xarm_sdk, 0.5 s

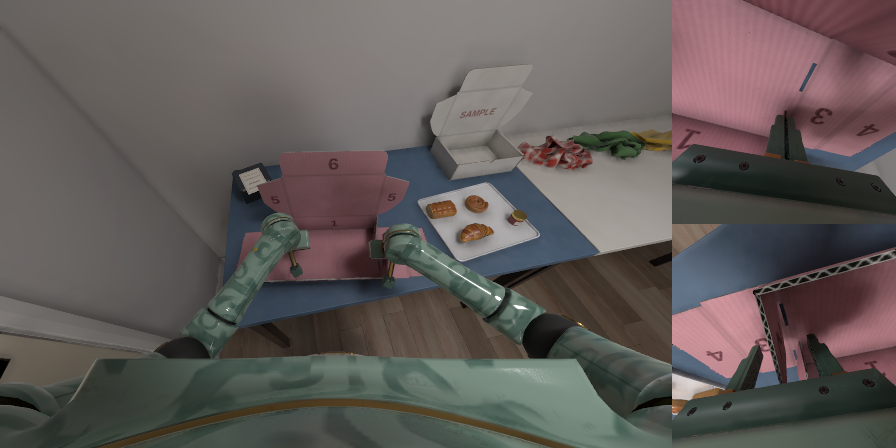R 433 -144 39, 39 0 -92, -1 100 0, 62. L 453 133 35, 35 4 -94, -13 99 0, 2. Base. Head 0 55. Camera 110 0 653, 57 0 -82, 0 -100 0
right.set_servo_cartesian([433.2, -144.2, 38.9, -179.9, 23.1, -179.2])
right.set_gripper_position(482)
left.set_servo_cartesian([453.4, 132.7, 35.0, -179.8, 20.6, -172.2])
left.set_gripper_position(17)
base.move(0.0, 0.0, 0.0)
head.move(0.0, 55.0)

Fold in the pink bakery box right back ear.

right.set_servo_cartesian([461.1, -143.2, 20.8, -179.8, 23.1, -178.6])
right.set_gripper_position(124)
left.set_servo_cartesian([455.8, 132.5, 40.6, -179.9, 15.0, -172.5])
left.set_gripper_position(0)
head.move(-0.1, 55.0)
